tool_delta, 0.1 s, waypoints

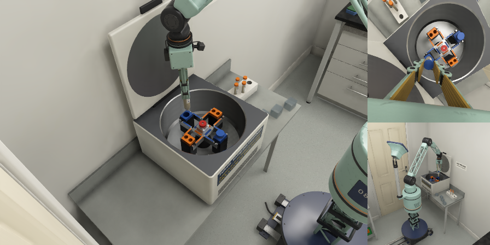R -46 812 851, 2 100 1, 5 1 -100, 33. Base. Camera 1167, -5 77 64, 100 6 0

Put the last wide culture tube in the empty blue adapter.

R495503513499498500467 B500500500
